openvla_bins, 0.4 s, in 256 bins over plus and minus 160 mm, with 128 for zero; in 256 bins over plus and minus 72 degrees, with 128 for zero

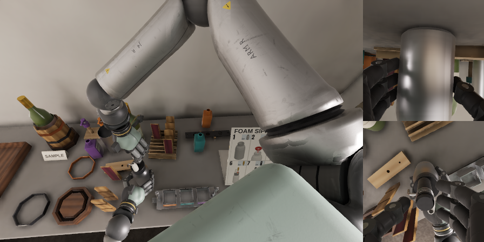R -184 122 603, 1 64 77, 93 28 -24, 36, tips 0 -28 145, 23 26 146, 0 26 147, -23 25 147. L -182 252 726, 12 -44 89, -99 -10 8, 67, tips 0 45 145, 23 -39 146, 0 -39 146, -23 -37 146. Base. Head -30 50. Camera 785, 0 -64 -77

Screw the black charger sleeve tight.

128 128 127 127 74 64 73 128 128 128 128 128 128 128 128 128 128 128 128 128 128 128 128 128 128 105 128 128 128 128 128 128 128 128 128 128 128 128 128 128 128 128 128
